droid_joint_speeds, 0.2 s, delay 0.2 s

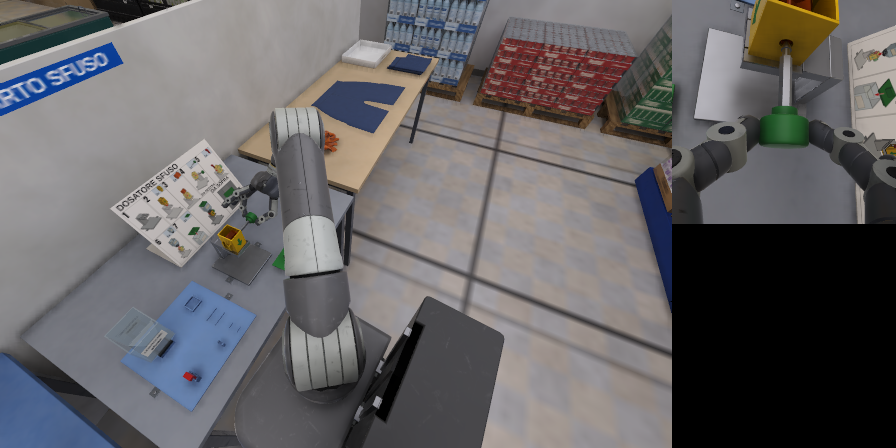R joints 50 60 6 75 7 88 -102, 569 -292 150, 19 68 -71, 94 8 32, 33, tips 0 -29 175, 30 95 176, 0 27 178, -30 95 176. Torso joints 851. Camera -20 91 908, 32 -53 -79, -85 -52 0

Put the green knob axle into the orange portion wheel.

[-0.05, -0.15, 0.04, 0.33, 0.16, -0.26, 0.05, 0.88, 0.000, 0.000, 0.000, 0.000, 0.000, 0.000, 0.000, 0.000, 0.000, 0.000, 0.000, 0.000, 0.002]
